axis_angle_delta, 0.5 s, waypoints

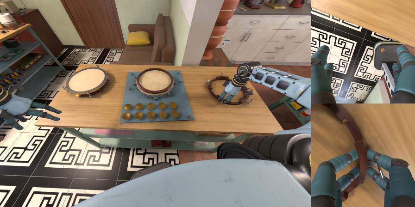R 381 -559 25, 0 0 -100, -57 82 0, 8, tips 18 -13 129, 19 11 130, -19 12 130, -19 -12 130. L 461 386 152, 0 0 -100, 0 -100 0, 112, tips 19 66 131, 19 -66 131, -19 -66 131, -19 66 131. Base. Head -18 54. Camera 123 -23 549, 55 -17 -82, -30 -95 0

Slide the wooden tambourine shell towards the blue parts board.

right position: -4.8 6.6 0.0; rotation: 0.02 -0.96 -0.28 0.1; gripper: 0.0; thumb: 0.0 1.6 -0.8; index: 0.0 -2.5 -1.4; middle: 0.0 -2.5 -1.4; ring: 0.0 2.6 -1.5
left position: 0.0 0.0 0.0
base: 0.0 0.0 0.0
